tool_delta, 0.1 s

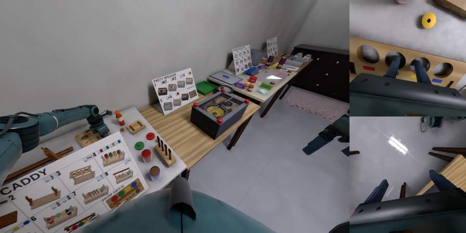R 474 320 193, 0 100 0, -100 0 4, 110. L -428 583 454, 0 100 1, 77 1 -63, 40. Base. Camera 603, 0 67 74, 100 0 0

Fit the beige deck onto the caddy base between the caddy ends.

R500500500 L500500500500500500460 B500500500
